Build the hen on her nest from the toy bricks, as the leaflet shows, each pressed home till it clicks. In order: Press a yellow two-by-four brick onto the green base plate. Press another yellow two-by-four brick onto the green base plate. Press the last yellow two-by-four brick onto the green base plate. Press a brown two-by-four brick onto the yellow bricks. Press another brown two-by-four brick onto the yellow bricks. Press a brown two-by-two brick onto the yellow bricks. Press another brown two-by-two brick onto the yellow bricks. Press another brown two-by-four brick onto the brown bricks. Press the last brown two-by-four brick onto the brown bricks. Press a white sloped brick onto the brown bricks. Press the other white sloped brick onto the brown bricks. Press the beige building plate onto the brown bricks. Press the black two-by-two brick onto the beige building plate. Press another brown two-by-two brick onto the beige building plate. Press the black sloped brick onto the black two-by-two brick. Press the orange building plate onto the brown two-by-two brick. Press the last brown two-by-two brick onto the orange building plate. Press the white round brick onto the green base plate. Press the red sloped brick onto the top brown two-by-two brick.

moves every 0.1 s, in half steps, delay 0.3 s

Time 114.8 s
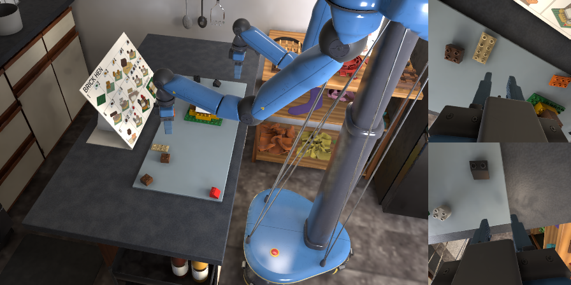C545 R531735593500600500519500598042e598699554 L456737492500600501503499600031e532682465

L490514484
hold
hold
hold
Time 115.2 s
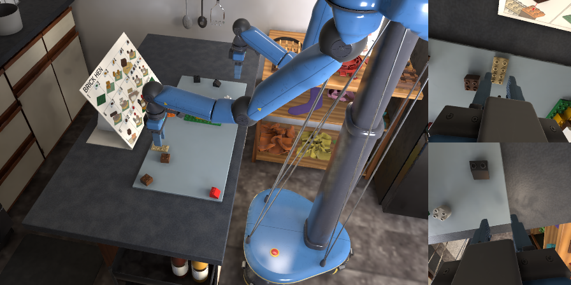C545 R531735593500600500519500598042e598699554 L452741486500600501518499598031e528681462

L500500500
L500512500
L498532501500502500500
L498538501
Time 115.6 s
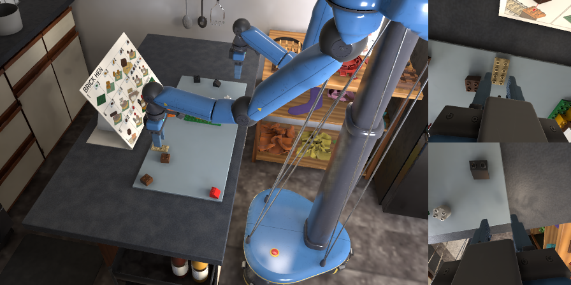C545 R532735593500600500519500598042e598699554 L452741486500600500518500598031e528681462

L500524500
L500510500
hold
hold
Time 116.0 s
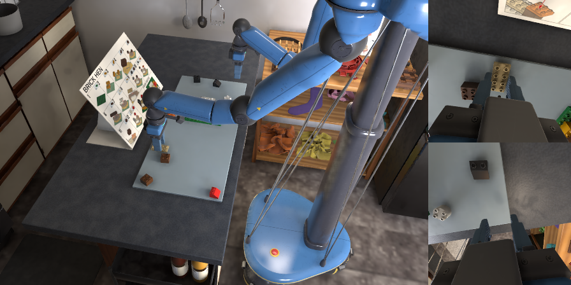C545 R531735593500600500519500598042e598699554 L452747486500600500519500598031e528680463

L500500500500500500469
hold
hold
hold
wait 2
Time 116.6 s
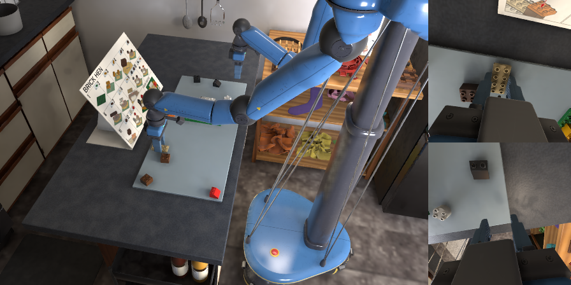C545 R532735593500600500519500598042e598699554 L452748486500600500519500598031e527680463

L500494500
L500470500
L505446505
L523444525
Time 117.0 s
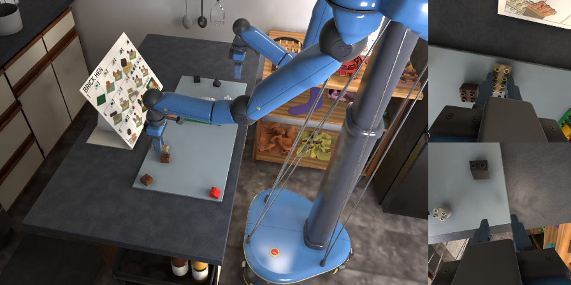C545 R532735593500600500519500598042e598699554 L452748486500600500519500598025e527680463

L542452549
L555462568
L562470579
L564476580499502498500
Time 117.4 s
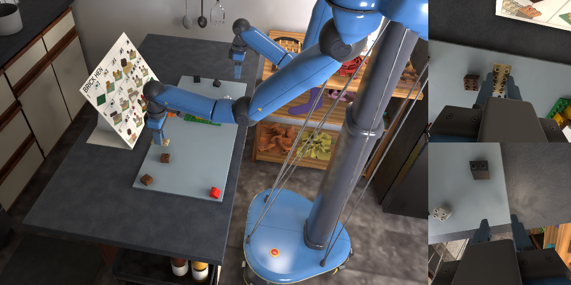C545 R531735593500600500519500598042e598699554 L456736492500600500519500598025e531682464

L564476579
L564476579
L564478580
L564482581500502500500
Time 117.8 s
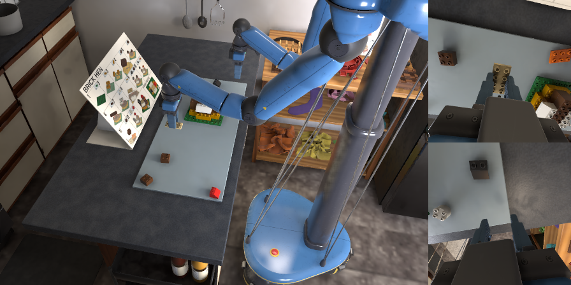C545 R532735593500600500519500598042e598699554 L470730509500600500520500598025e539685470

L564486581
L561496577
L555506570
L543516555501502498500
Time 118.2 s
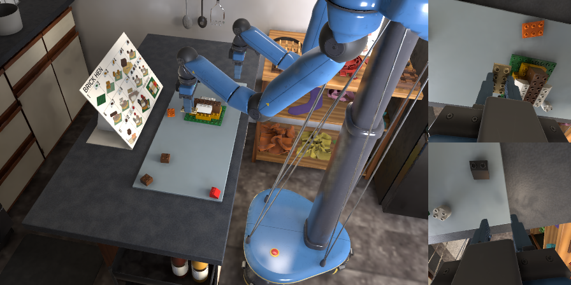C545 R531735593500600500519500598042e598699554 L484726527499600500520501598025e544686477

L530520538
L515514519
hold
hold
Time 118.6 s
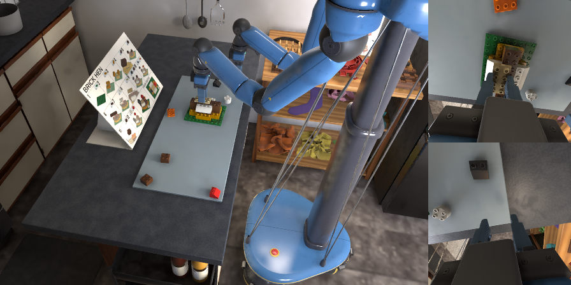C545 R532735593500600500519500598042e598699554 L494728538500600499521500598025e548685482

hold
L502500499
L502502499500498500500
L500506500
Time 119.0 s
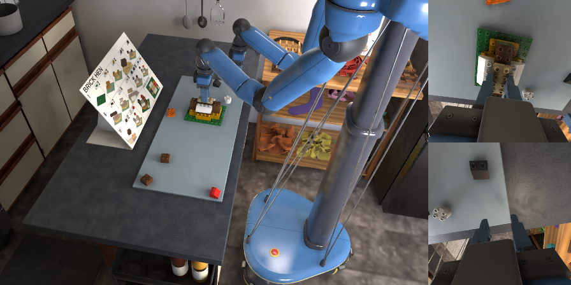C545 R531735593500600500519500598042e598699554 L495730540500600500521500598025e548685482

L500508500
L500512500
L500516500
L500524500
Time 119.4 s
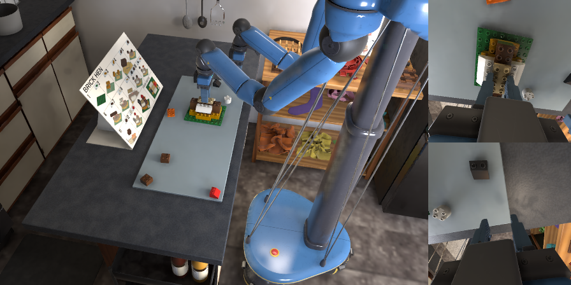C545 R532735593500600500519500598042e598699554 L495731540501600500520500598025e548685482

L499532498
L500532498
L500528498
L499514498
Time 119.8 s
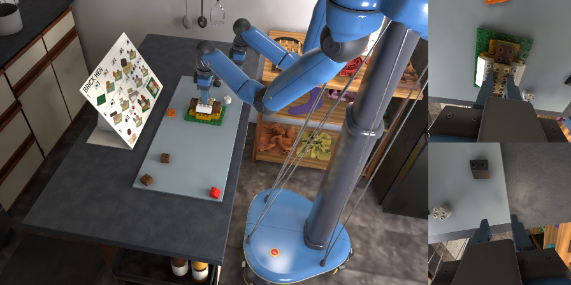C545 R532735593500600501519499598042e598699554 L495732540500600500520500598025e548685482

L501500498
L502496499
hold
hold
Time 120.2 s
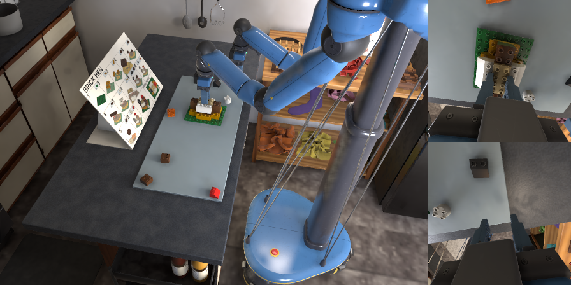C545 R532735593500600500519500598042e598699554 L495732540500600500520500598025e548686481

hold
L500498500
hold
L498498501500500500510
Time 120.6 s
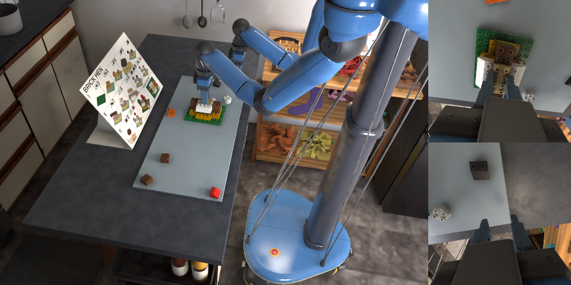C545 R531735593500600500519500598042e598699554 L495732540501600500520500598025e548685482

hold
hold
hold
hold
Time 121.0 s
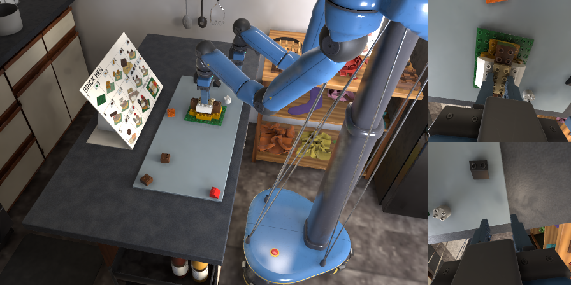C545 R531735593500600500519500598042e598699554 L495732540501600500520500598025e548685482

hold
R496500501500500500505
R478498504500496500500 L500492500
R454496506500492500500 L500484494
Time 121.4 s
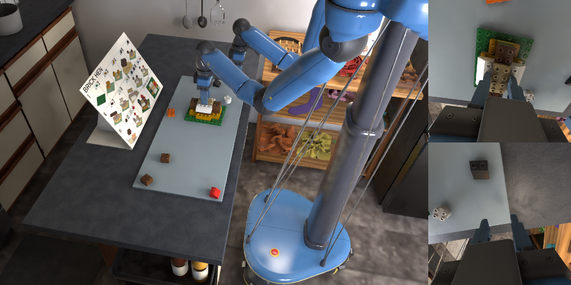C545 R532735593500600500519500598042e598699554 L495731540500600500520500598035e548685482

R432492509500490500500 L501476471
R419492513500488500500 L503478441
R408498513500486500500 L507490416
R406506512501484502500 L509504400
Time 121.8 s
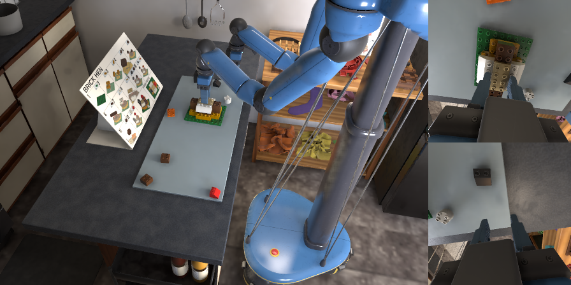C545 R525735594500600500515500599045e590698558 L495729539500600500520500598035e549686480

R406510512501484502500 L508518395
R408510513501484502500 L508526395498498501500
R415514514501486502500 L508524397
R424518511498488501500 L508518397
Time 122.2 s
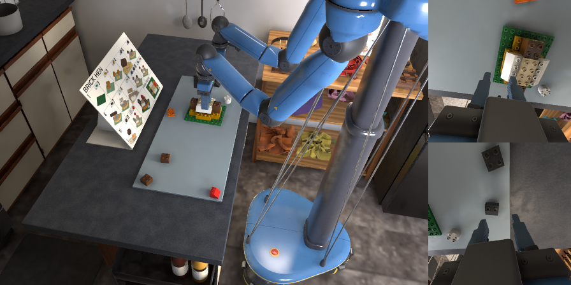C545 R502735598500600500502500600047e573694565 L496728517500600501520499598035e555693468

R442520509500490500500 L508516397
R462520506501494502500 L510514394
R482514503 L509510392
L509508392
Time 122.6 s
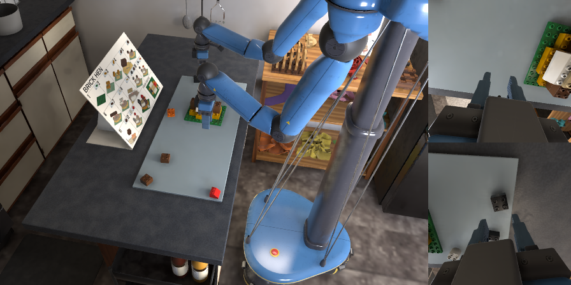C545 R486739600501600500493500600047e559687570 L498733494500600500520500598035e564697456

L509504392
L507500393
L507500393498498501500
L507502393
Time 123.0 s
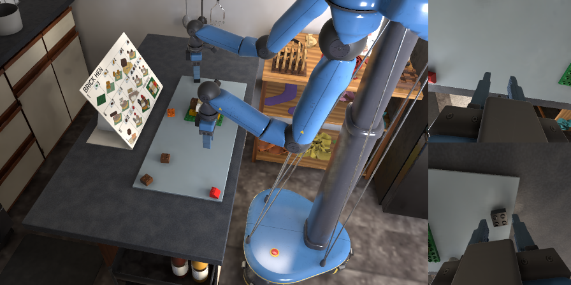C545 R483741601500600500492500600047e557686570 L499734473500600500520499598035e573699448

L506500397
L507500405
L505502424
L502504446
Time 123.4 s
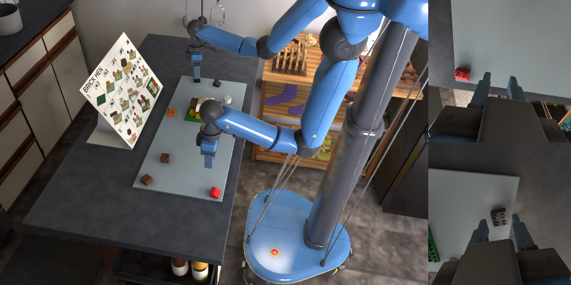C545 R483741601500600500492500600047e557686570 L501734447500600501519499598035e577699446

L501502473
L500500492
hold
hold
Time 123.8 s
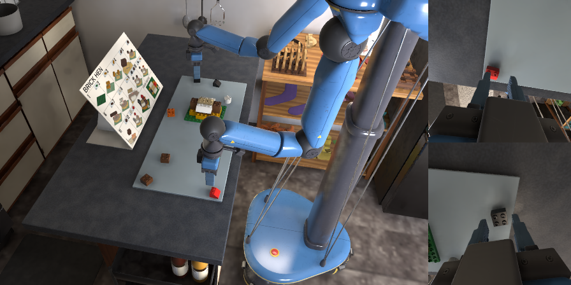C545 R483741601500600500492500600047e557686570 L502735435500600500519500598035e578699446

hold
R502516499500498500500
R502532499
R502530499
